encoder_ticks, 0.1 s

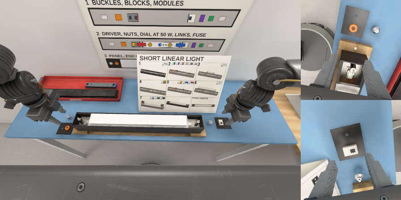R joints 94 56 -120 124 -66 -13 66, 389 -366 922, 0 0 -100, -100 2 0, 48. L joints 108 63 -122 134 -73 -5 67, 361 383 993, 0 -1 -100, 100 -2 0, 42. Torso joints 817. Base. Head 0 57. Camera 119 0 1499, 54 0 -84, 0 -100 0
3121,2689,681,3458,1296,1905,2794,48,3281,2760,658,3576,1222,1996,2816,42,817,0,0,2048,2048,2700

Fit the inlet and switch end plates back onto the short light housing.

3120,2689,681,3456,1296,1906,2793,48,3232,2807,643,3518,1246,1952,2711,42,817,0,0,2048,2048,2700
